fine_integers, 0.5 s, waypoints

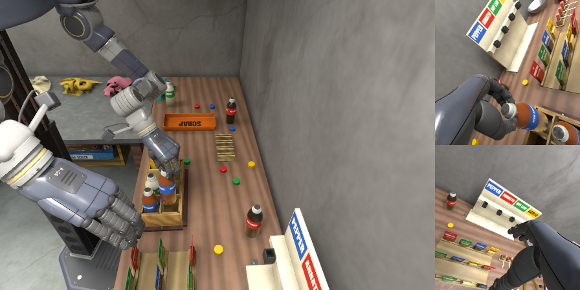R 430 -412 450, 0 0 -100, 100 0 0, 96, tips 15 -12 123, 21 106 124, 4 106 125, -13 107 122, -28 104 102. L 427 -107 241, 8 3 -100, -88 47 -6, 20, tips 14 -26 124, 24 -61 125, 6 -62 125, -10 -43 56, -22 -41 51. Base. Camera 636 -624 834, -8 75 -66, 99 14 4
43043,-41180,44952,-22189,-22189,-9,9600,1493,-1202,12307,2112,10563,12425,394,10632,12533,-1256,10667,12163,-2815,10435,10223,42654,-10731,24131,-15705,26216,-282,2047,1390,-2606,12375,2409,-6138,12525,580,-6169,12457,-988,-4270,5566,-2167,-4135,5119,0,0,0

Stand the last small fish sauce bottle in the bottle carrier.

43041,-41186,44947,-22189,-22197,-9,9600,1492,-1201,12307,2113,10562,12425,393,10631,12533,-1256,10666,12164,-2815,10434,10224,42521,-10743,18695,-15899,26276,-161,606,1510,-3902,12026,2221,-5276,12276,576,-5710,12271,-1010,-4215,5591,-2097,-4046,5221,-27,-13,1
